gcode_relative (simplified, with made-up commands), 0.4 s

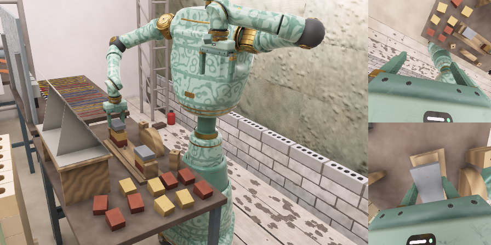R 327 -329 128, 0 0 -100, -97 26 0, 58. L 317 263 504, 1 0 -100, 0 -100 0, 110. Base. Camera 1200 895 800, -69 -60 -41, -67 75 2

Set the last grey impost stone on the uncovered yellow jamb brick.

T1 G91 G1 X1.1 Y11.0 Z-2.7 A0.0 B0.0 C0.0 S50.8
